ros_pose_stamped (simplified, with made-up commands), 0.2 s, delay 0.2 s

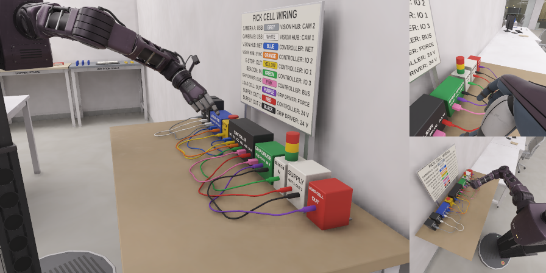R 401 -574 190, 55 -25 -80, -43 -90 -1, 38, tips 12 5 104, 13 74 106, 5 36 62, -8 34 55, -18 33 50. Base. Camera -272 -1308 417, 63 72 -30, 75 -66 -2
pose: {position: {x: 0.4014, y: -0.5739, z: 0.1896}, orientation: {x: 0.926, y: -0.208, z: 0.309, w: 0.066}}
gripper: {position: 0.0379}
thumb: {thumb_x: 0.0123, thumb_y: 0.0047, thumb_z: 0.1042}
index: {index_x: 0.0126, index_y: 0.0741, index_z: 0.1055}
middle: {middle_x: 0.0052, middle_y: 0.0363, middle_z: 0.0619}
ring: {ring_x: -0.0082, ring_y: 0.0342, ring_z: 0.0549}
little: {little_x: -0.0183, little_y: 0.0331, little_z: 0.0496}
base: {forward: 0.0000, left: 0.0000, turn_left: 0.000}

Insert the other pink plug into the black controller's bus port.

finished: true
